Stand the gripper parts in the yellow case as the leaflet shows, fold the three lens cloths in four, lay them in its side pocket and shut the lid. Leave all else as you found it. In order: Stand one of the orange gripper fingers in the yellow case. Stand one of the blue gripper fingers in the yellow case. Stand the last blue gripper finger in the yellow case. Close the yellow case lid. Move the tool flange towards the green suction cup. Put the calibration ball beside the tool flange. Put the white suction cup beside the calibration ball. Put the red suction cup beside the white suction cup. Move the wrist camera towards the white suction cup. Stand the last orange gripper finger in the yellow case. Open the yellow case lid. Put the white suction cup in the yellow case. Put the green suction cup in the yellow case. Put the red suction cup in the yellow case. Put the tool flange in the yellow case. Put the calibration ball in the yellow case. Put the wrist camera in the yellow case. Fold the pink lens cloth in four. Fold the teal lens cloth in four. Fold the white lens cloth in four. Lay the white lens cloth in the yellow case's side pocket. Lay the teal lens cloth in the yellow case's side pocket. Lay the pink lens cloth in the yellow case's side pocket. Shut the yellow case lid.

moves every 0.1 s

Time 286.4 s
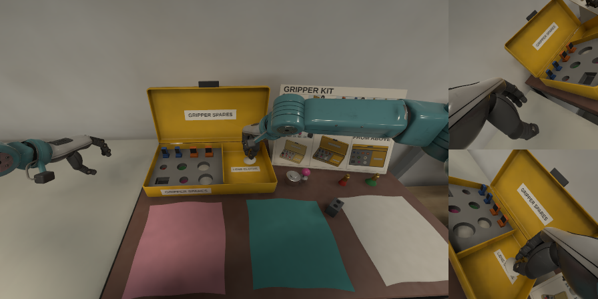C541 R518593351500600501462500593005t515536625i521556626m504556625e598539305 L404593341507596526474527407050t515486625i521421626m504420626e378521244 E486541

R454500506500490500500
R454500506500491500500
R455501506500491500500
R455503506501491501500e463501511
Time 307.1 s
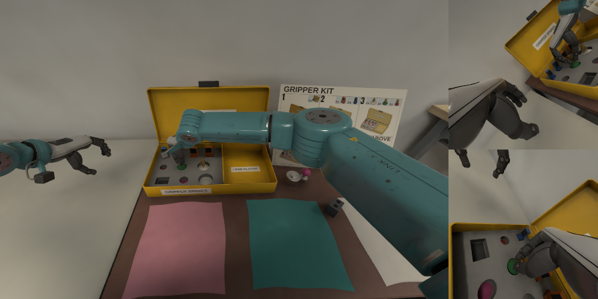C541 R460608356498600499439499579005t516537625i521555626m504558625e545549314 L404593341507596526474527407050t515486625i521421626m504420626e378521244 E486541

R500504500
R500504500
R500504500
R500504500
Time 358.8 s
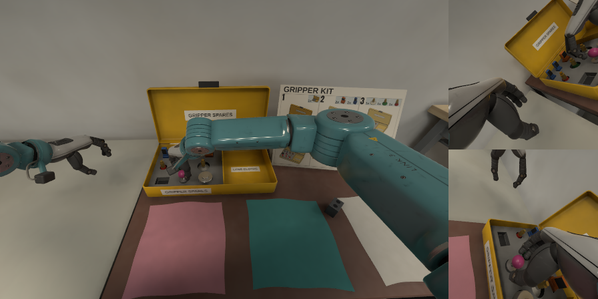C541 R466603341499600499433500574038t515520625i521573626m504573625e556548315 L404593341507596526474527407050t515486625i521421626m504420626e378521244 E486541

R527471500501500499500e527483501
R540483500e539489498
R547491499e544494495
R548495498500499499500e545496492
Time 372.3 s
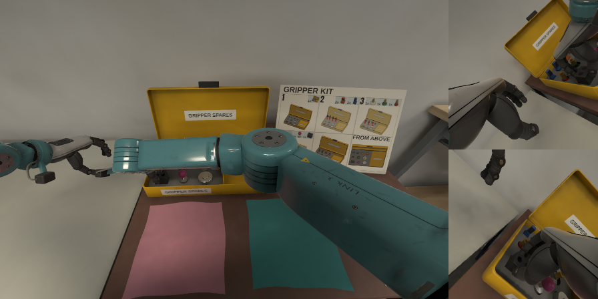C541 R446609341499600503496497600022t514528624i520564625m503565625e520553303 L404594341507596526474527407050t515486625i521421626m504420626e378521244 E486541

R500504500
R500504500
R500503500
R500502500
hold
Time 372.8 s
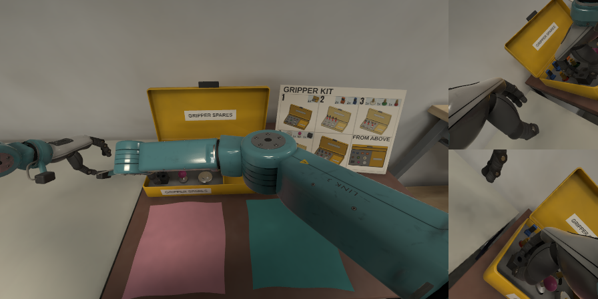C541 R446611341499600503496497600022t514528624i520565625m503565625e520554303 L404594341507596526474527407050t515486625i521421626m504420626e378521244 E486541

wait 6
Rt502519495i501487496m500494498
Rt500503500i500498500m500499500
Rt500499500i500501500m500501500
Rt500499500i499502500m500501500
Rt500499500i499502500m500502500
Rt500498500i500502500m500502500
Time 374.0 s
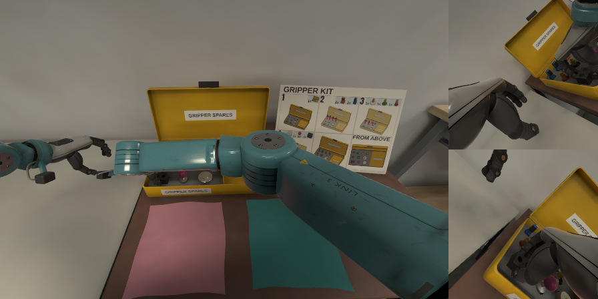C541 R446611341499600503496497600027t514525624i520567626m503567625e520554303 L404594341507596526474527407050t515486625i521421626m504420626e378521244 E486541

Rt500497500i500503500m500503500
Ri500502500m500502500
Rt501499500i501501500
Rm501500500
Ri501501500m501500500
hold
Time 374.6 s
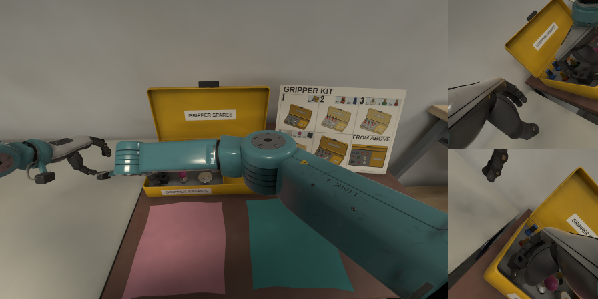C541 R446611341499600503496497600032t515523624i521570626m504570625e520554303 L404594341507596526474527407050t515486625i521421626m504420626e378521244 E486541

hold
R500489500
R501476500
R503465501
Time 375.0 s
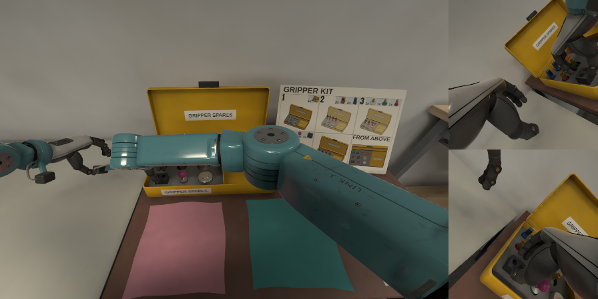C541 R446604341499600503496497600032t515523624i521571626m504570625e520552304 L404594341507596526474527407050t515486625i521421626m504420626e378521244 E486541

R506461501
R517465502499497500500e521480514
R529475503499494500500e536484519
R539487504499491499500
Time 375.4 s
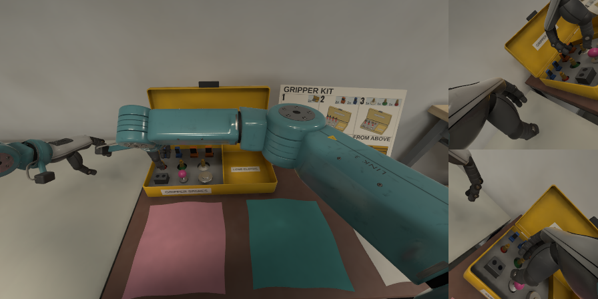C541 R455591342498600502490497599032t515523624i521571626m504570625e529544310 L404594341507596526474527407050t515486625i521421626m504420626e378521244 E486541

R544496505499489499500
R545500506499489499500
R545501506499489499500
R545501505499488499500e554498504
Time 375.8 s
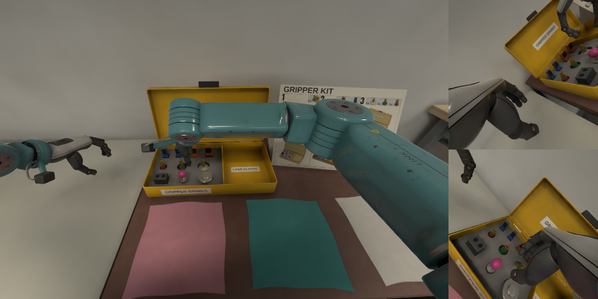C541 R474591344499600502473498596032t515523624i521571626m504570625e552545315 L404594341507596526474527407050t515486625i521421626m504420626e378521244 E486541

R545501505498488500500e554497500
R542500505498489500500
R537500505499491499500
R528500504499493499500
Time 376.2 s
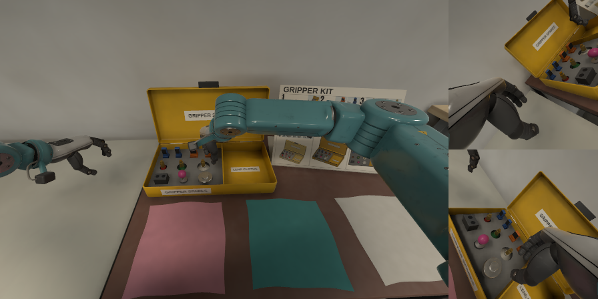C541 R491591346500600500459500591032t515523624i521571626m504570625e573544315 L404594341507596526474527407050t515486625i521421626m504420626e378522244 E486541

R520501503499495500500
R511501502500497500500
hold
hold
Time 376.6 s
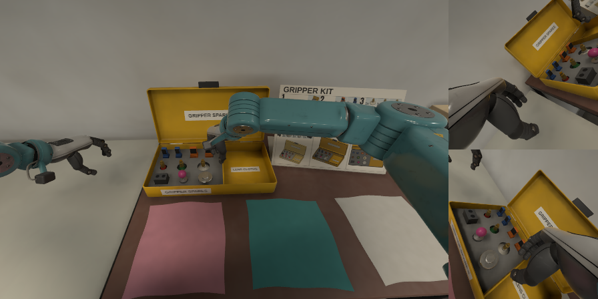C541 R495591347499600500455500589032t515523624i521571626m504570625e579545313 L404594341507596526474527407050t515486625i521421626m504420626e378521244 E486541

hold
hold
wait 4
B498501499
B491506495
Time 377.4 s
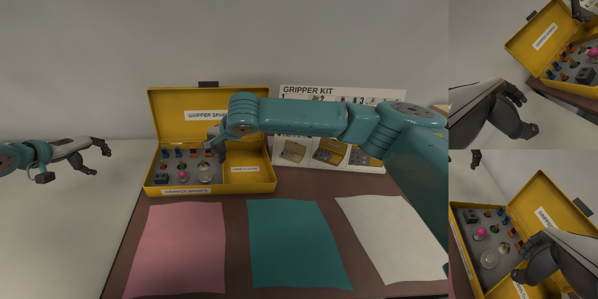C541 R495591347500600500455500590032t515523624i521571626m504570625e579545313 L404594341507596526474527407050t515486625i521421626m504420626e378521244 E486541

B481513489
B471521483
B463527478
B456532474
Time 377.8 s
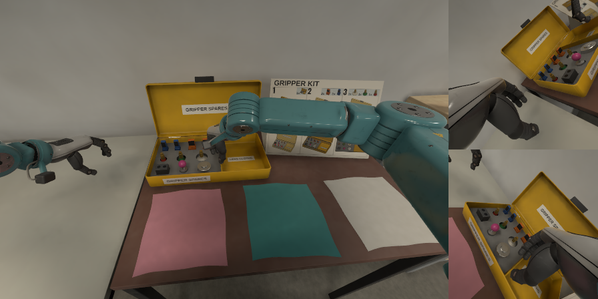C541 R495591347500600500455500590032t515523624i521571626m504570625e579545317 L404594341507596526474527407050t515486625i521421626m504420626e379521245 E486541

B452535472
B450536471
B451536471
R500500500 B453534472
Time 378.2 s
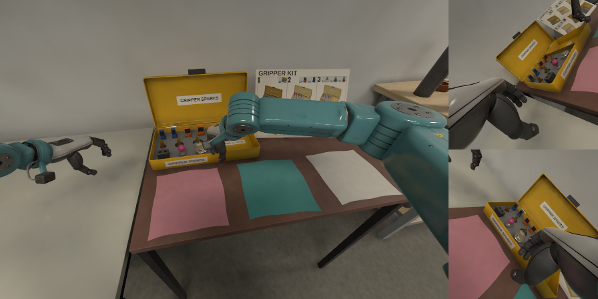C541 R495591347499600500455500590032t515523624i521571626m504570625e579545317 L404594341507596526474527407050t515486625i521421626m504420626e379521246 E486541

B457530475
B464526479
B472520483
B482513489
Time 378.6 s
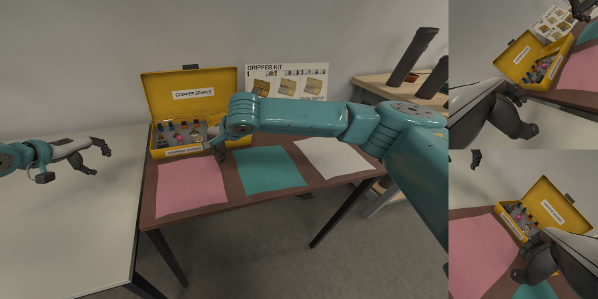C541 R495591347500600500455500590032t515523624i521571626m504570625e579545315 L404594341507596526474527407050t515486625i521421626m504420626e379521245 E486541

B492506495
hold
hold
hold
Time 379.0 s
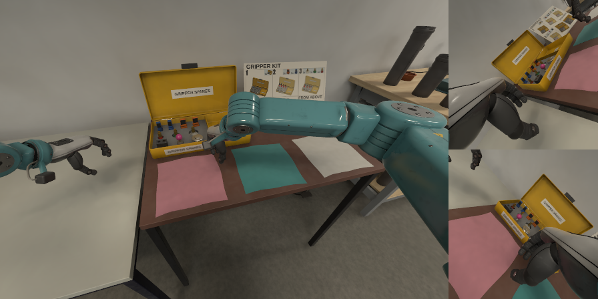C541 R495591347500600500456500590032t515523624i521571626m504570625e579545313 L404594341507596526474527407050t515486625i521421626m504420626e378521244 E486541

hold
hold
hold
hold
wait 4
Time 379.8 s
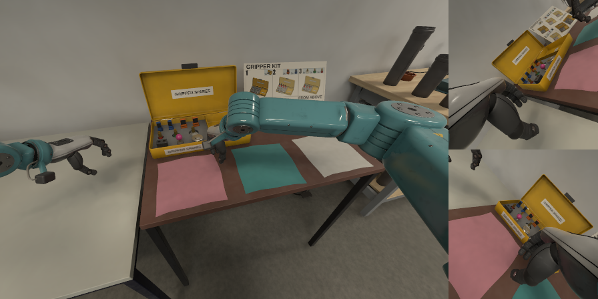C541 R495591347500600500455500590032t515523624i521571626m504570625e579545313 L404594341507596526474527407050t515486625i521421626m504420626e378521244 E486541

R498504507t500499500i500501500m500502500e500499500 L509503505498498500500t500499500i500501500m500502500e511490513
R495508515e494505501 L519506510496495500500t500495500i500505500m500506500e514494520
R494512522e489508502 L528509516494493501500i500505500e511510522
R492515525501500500500e486507503 L532511519493491501500t500495500i500505500m500505500e511522524
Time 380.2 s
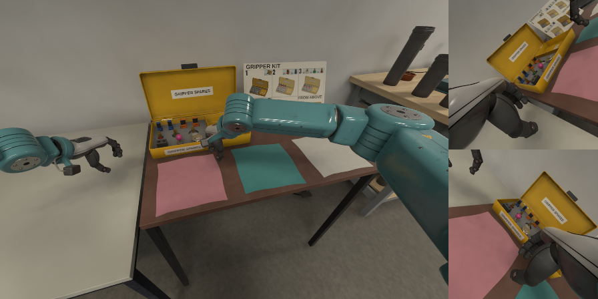C541 R493595354500600500456500590034t515522624i521571626m504572625e576546314 L412597346505598520482520404041t516482625i521425626m504426626e382521251 E486541

R491516527 L534511520493491501500t500499500i500501500m500501500e515523528
R491516528 L535511520493491501500t500496499i500503499m500502499e521518530
R492516528 L536511520493490501500t499498500i500502500m500501500e528509531
R492516527 L535512520494490501500t500498500i500502500m500501500e535504533
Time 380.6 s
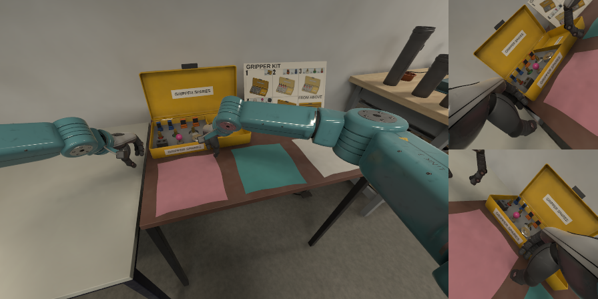C541 R489602365500600500455500590034t515522624i521571626m504572625e569549315 L427602354502600509495509401036t515479624i521428625m504428625e391528264 E486541

R492520524501499501500 L534514519494491501500t500495500i500504500m500503500e537508532
R493523521 L531517518494493501500t500499500i500499500m500501500e536512527
R496525515 L523523513496495501500t500501500m500499500e529516520
R498524508 L514527509i500498500e520517513
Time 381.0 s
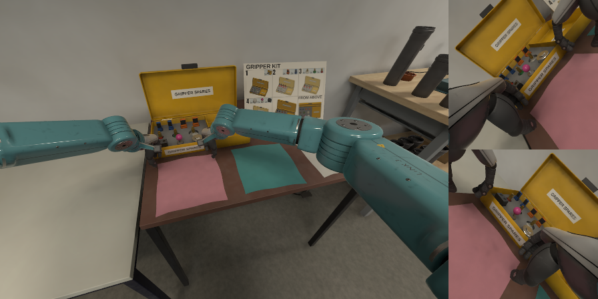C541 R486612373499600501455499589034t515522624i521571626m504572625e561554315 L438611360500600502505502400034t515477624i521428625m504428625e406533275 E486541

R499520504 L507524505m500499500
R499515503 L504518503500500500500
R499507501 L501509501
R500504500
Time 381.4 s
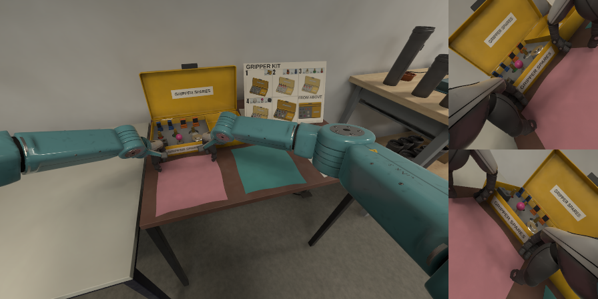C541 R486617374499600501455498589034t515522624i521571626m504571625e559557314 L440617361500600501505502400035t515478624i521428625m504428625e409538278 E486541

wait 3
Rm500502501
L500500501
hold
Rm500502500
L500501501
hold
Rm499502500
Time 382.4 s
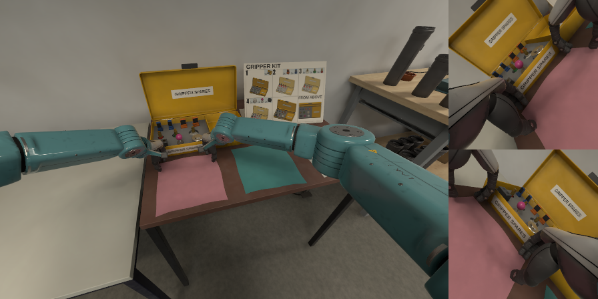C541 R486617374499600502455498589034t515522624i521571626m504572626e559557314 L440617361500600502505502400035t515478624i521428625m504429625e409538278 E486541

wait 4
Rm500502499
R501500500500501500500 L500501500
R501501499500501499500 L501502498m500499500
R501502498 L501504496
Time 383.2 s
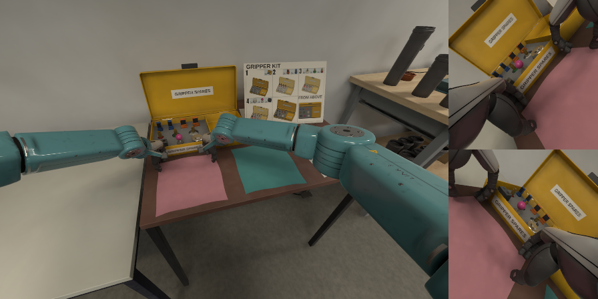C541 R486617373499600502455498589035t515522624i521571626m504573625e560557314 L440617361500600502505502400035t515478624i521428625m504428625e409538277 E486541

R500504499m500501501 L501506497
R500505499m500500501 L500506499
Rm500498500
Rm500498500
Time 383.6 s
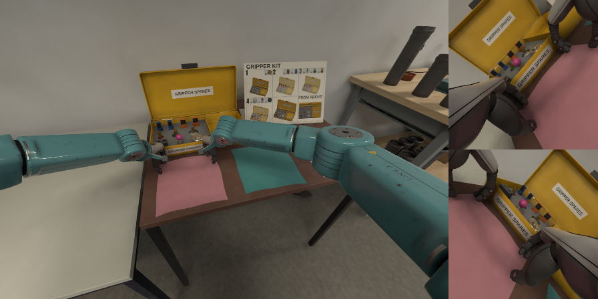C541 R486619373500600502455499589035t515522624i521571626m504573625e560558314 L440619360500600502505502400035t515478624i521428625m504428625e409539277 E486541

hold
hold
R500501501 L500501500
R500502501 L500502500
R500503500 L500503500
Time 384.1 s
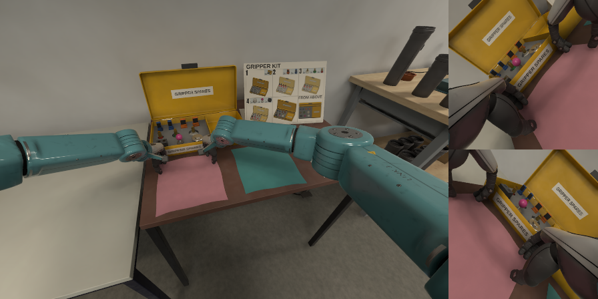C541 R486619373500600502455498589035t515522624i521571626m504572625e559558314 L440619360500600502505502400035t515478624i521428625m504428625e409540277 E486541

R500504499t501500500 L500504500
hold
R500504500
hold
hold
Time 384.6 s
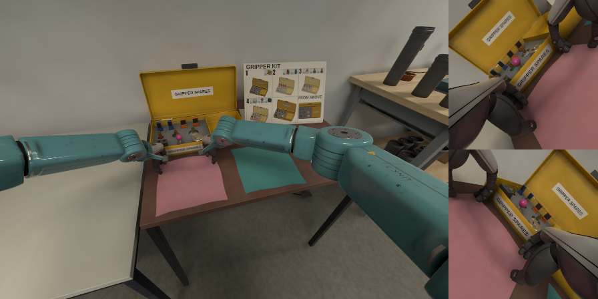C541 R486619373500600502455499589034t514522624i521571626m504572625e559558314 L440619361500600502505502400035t515478624i521428625m504428625e409540278 E486541

Rt501501500i500498500m500499500 Lt500498500i500501500m500501500
Rt501508499i500494499m500497499 Lt501489498i500507499m500504499
Rt502514497i500490497m500495498 Lt502481495i499512497m500507498
Rt502515497i500490498m500495499 Lt502481495i499512497m500507498
Rt502515496i500490498m500494499 L500503500t501485496i500510498m500506499
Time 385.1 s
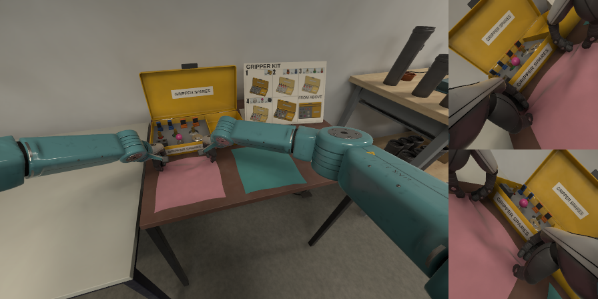C541 R486619373500600501455499589016t516534622i521562623m504567624e559558314 L440620360500600502505502400010t517462620i520439623m504434623e409540278 E486541

R500503500t501509498i500494499 L500503500t500495499i500504499
Rt500502500i500498500m500497500 Lt499502502i500500501m500502501
R501503500t499496502i500501501m500499501 Lt499505502i500499501
R501504500t499494502i500502501 L500503500t499506503i500498502
Rt499494502i500503501 L500504499t499505502m500500501
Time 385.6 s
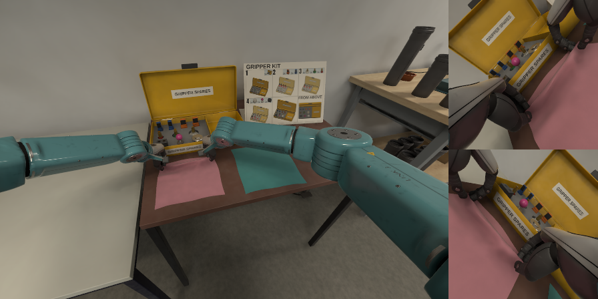C541 R486620374499600502455498589006t516539621i521557623m504562624e559559314 L440620361500600502505502400006t516461622i521443623m504438623e409540278 E486541

Rt499495502m500501501 Lt500504502i500497502
Rt499495502i500503501 Lm500500501
Rt499495502i500503501m500501501 L499505500t500504501i501496501
Rt499493502i500504501m500502501 Lt500506502i501495501m500498501
Rt499492502i500505501m500503501 L500504500t499509502i500493501m500496501
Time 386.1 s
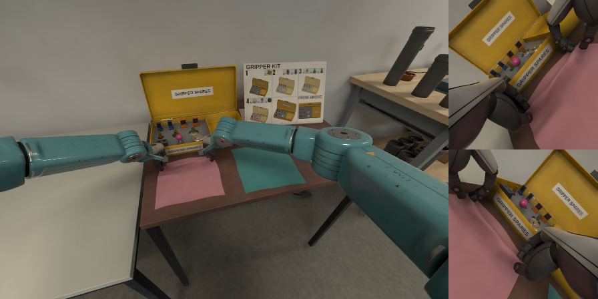C541 R486619374499600502455498589010t516536623i521561624m504563624e559559314 L440620361500600502505502400008t516463623i521441624m504438624e409540278 E486541

Rt499491502i500505501m500503501 Lt499509502i500493501m500495501
Rt499491502i501505501m500503501 Lt499510502i500494501
R501505499t500490502m500503501 Lt500510502i500496501m500497501
Rt500495502i500500501m500500501 Lt500507502i500499501m500500501
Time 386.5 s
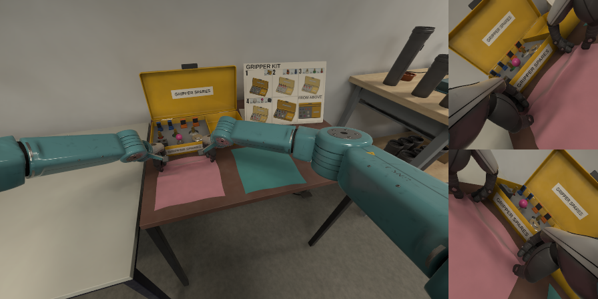C541 R486619374499600502455498589019t515532623i521566625m504566625e559558314 L440619361500600502505502400019t515468624i521434625m504434625e409540278 E486541

R501505500t500500501i500499500m500499500 L499504499t500507501m500501500
R501505500t501506499i500496499m500497499 Li501501500m500502500
Rt501509498i500494498m500496499
Rt501512497i499492498m500495499 Lt500499500i500503499
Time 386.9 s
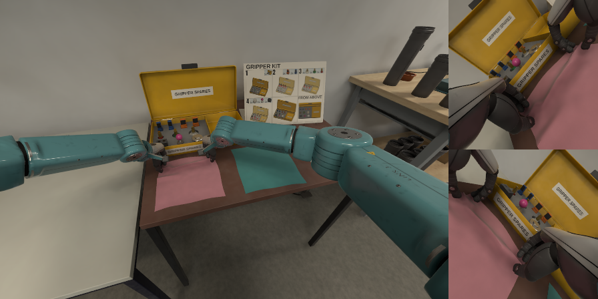C541 R486619373500600502455498589011t516536623i521562624m504563625e559558314 L440619361500600502505502400021t515471624i521435626m504435626e409540278 E486541

R500503500t501513496i499492498m500495499 Lt501488497i499509497m500504498
R500503500t501508497m500497499 Lt502478493i499515495m500507497
Rt500502500i500498500m500499500 Lt503475490i499515494m500508496
R501503500t500499501i500500501 Lt502485494i500509497m500505498
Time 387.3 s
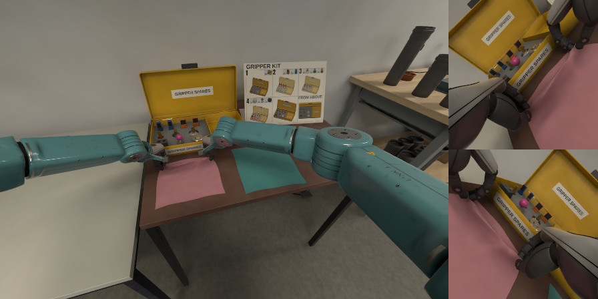C541 R486620373500600502455498589000t516543621i520557623m504559624e559559314 L440620360500600502505502400000t516459621i521445622m504442623e409540278 E486541

R501504500t499497501i500501501m500501501 Lt501489496i500507498m500502500
Rt499497501 L499503500t501492497i500506499
Rt499497501 Lt500495498i499504499m500500501
Rt500496502i501502501 L500504500t500498500i500502500m500499501
Ri501503501 Lt499500501i500500501m500498502
Rt500496501m500501501 Lm500499501
Rt499494501 Lt500500501
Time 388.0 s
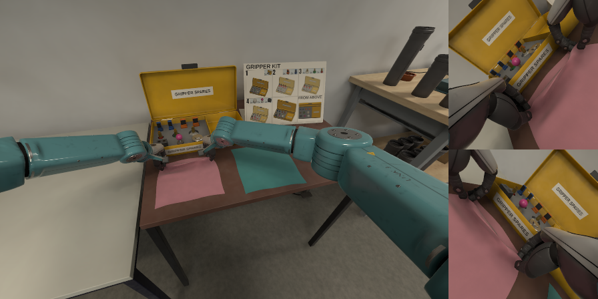C541 R486619374499600502455498589003t516541623i521558624m504560625e559559314 L440620361500600502505502400001t516459622i521445624m504442624e409541278 E486541

Rt499496502 Lt500496499i500503499m500501500
Rt500502500i500499500m500499500 Lt500493498i500505499m500502500
Rt501508498i499495499m500498499 L500504500t500494498
Rt501511496i499493498m500496499 Lt500495498i500504499
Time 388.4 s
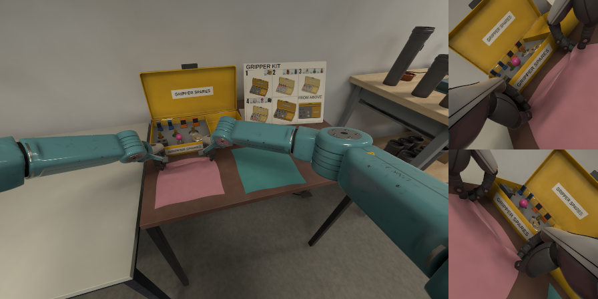C541 R486619373499600502455498589000t516542623i521557624m504559624e559559314 L440620361500600502505502400000t516459623i521445624m504444624e409540278 E486541

Rt502514494i499490496m500495498 L500504500t501489496i499507497m500503499
Rt502515493i500490496m500495498 Lt501486495i499509497m500504499
Rt503522489i499485493m500494497 Lt502479490i499514494m500506497
Rt503524488i499484493m500494497 Lt503475488i499517492m500507497
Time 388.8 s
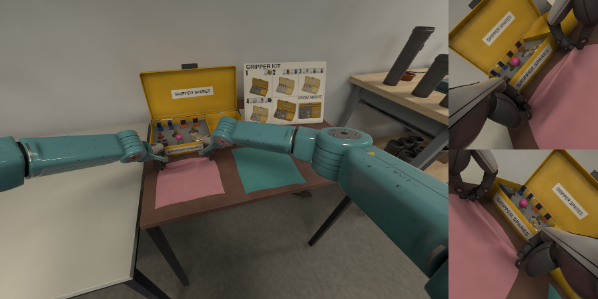C541 R486619374499600502455498589000t516544622i520556624m504555623e559559314 L440620361500600502505502400000t516459623i521445624m504447623e409540278 E486541

Ri499483493 Lt503474487i499518492
Rt504524488
Rm501494498 Lt503474487
R502505501t505525487i502482492 Li503519492m501504498
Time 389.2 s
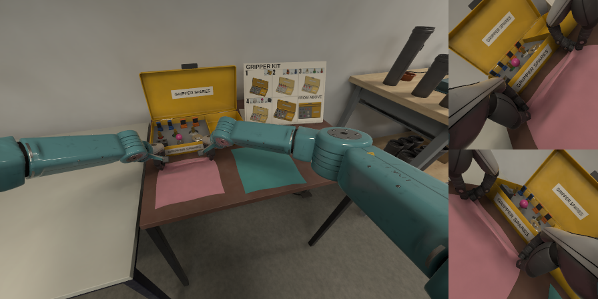C541 R486619373499600502455498589000t514544622i517556624m504554623e559559314 L441620361500600502505502400000t513459622i516445624m504449622e409540278 E486541

hold
Lt504473487i500520491
Li493517492m500506497
hold
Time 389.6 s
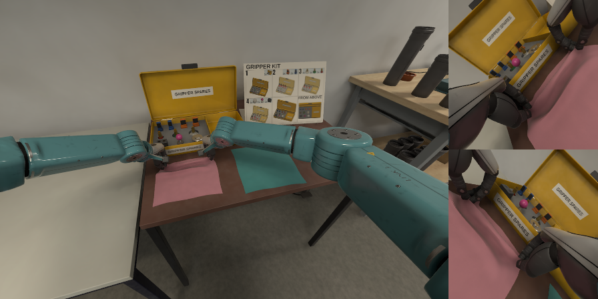C541 R486619373499600502455498589000t513544622i517556624m504554623e559559314 L440620361500600502505502400000t516457622i524446625m505448623e409540278 E486541

Li496519491
Li493517492m500507497
hold
Li498519491
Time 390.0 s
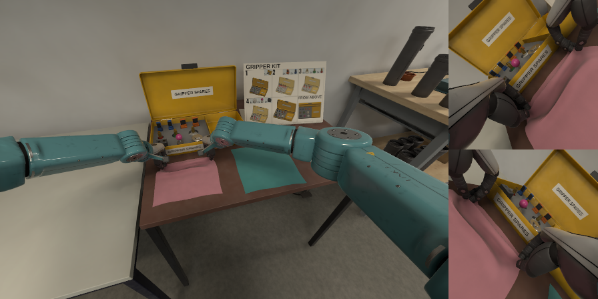C541 R486619373499600502455498589000t514544622i517556624m504554623e559559314 L441620361501600502505502400000t513455622i521446625m503448623e409540278 E486541

Li499520490
hold
R502503500 L496502499
R503498499 L495497498
R503493497500500500500 L495493496500500502500
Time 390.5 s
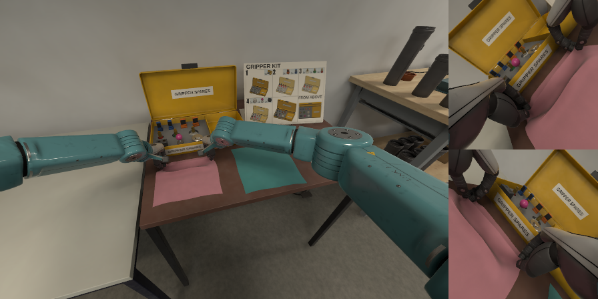C541 R486619373499600502455498589000t514544622i517556624m504554623e560558314 L441619360500600502505502400000t513455622i521446625m503448623e409540277 E486541

R504489495503500501500 L497488494503500502500
R504488494505501501500 L498488493504499502500
R504488494505501501500m500494497 L499488493505499502500
R504491495504500501500 L499491494505500502500
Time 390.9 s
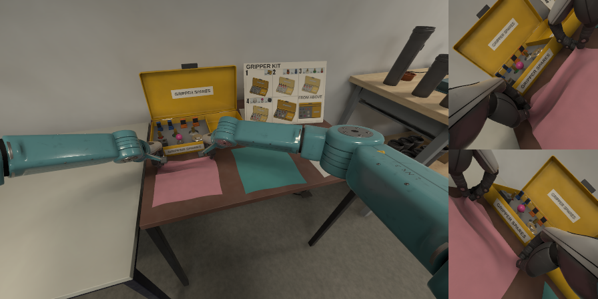C541 R487614370498600507455493589000t514544622i517556624m504554624e564557314 L441614357498600507505507400000t513455622i521446625m503448623e405536275 E486541

R503495498503500500500
Rm501494497 L498498499
R502500501i503481492 Lt506476488
hold
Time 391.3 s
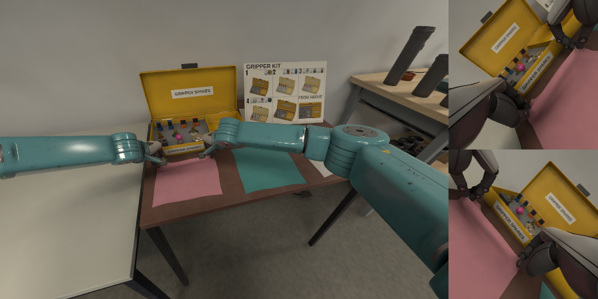C541 R487613369497600510455490589000t514544622i517556624m504554623e566557314 L441613357497600510505510401000t513454622i521446625m503448623e404536274 E486541

hold
hold
hold
Rt504525487
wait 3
R502496499501500501500 L498496498501499500500
R502492496503500501500 L498492496503499501500e495493496
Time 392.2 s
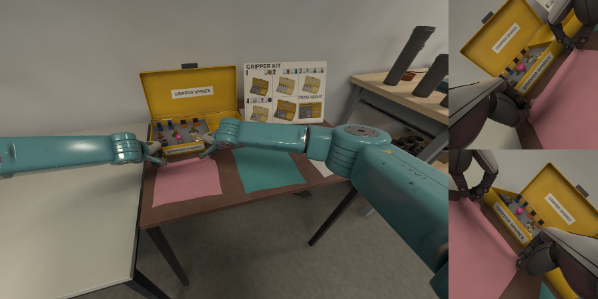C541 R487612369496599510455489589000t515545622i517557625m504553623e567557313 L441612356497599511505511401000t513454622i521446625m503448623e404535274 E486541

R502489493505501501500 L499488493505500502500e492492494
R502487491506501501500 L499487491507500502500e489494492
R502488489507500502500 L500487489508500502500
R502489486509500502500 L501489486509500502500
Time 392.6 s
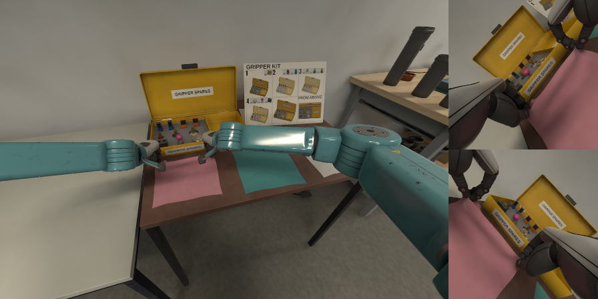C541 R487607365494598520456480587000t515545622i517557625m504553623e571557313 L441607352495598521504521402000t513454622i521446625m503448623e400533271 E486541

R504492484510500502500 L501492484510499502500
R503495483510500503500 L501495483510499503500
R504498483510500503500e511506496 L502498483510500503500
R504500483510500502500 L503500483511500503500
